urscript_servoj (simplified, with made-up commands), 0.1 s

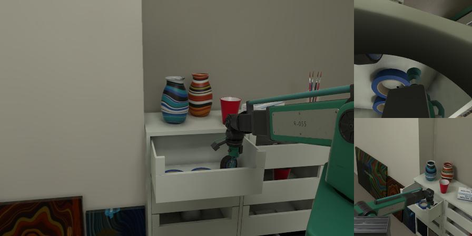R joints 46 73 87 94 0 -73 64, 491 -454 65, 0 0 -100, -94 33 0, 40. Torso joints 679. Camera 128 570 583, 51 -81 -28, -85 -53 1
servoj([0.7983, 1.2774, 0.087, 0.094, -0.0046, -1.2788, 1.1130])
rq_move(0)
set_torso([0.679])

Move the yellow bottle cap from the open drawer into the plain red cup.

servoj([0.8030, 1.2635, 0.088, 0.094, -0.0044, -1.2649, 1.1081])
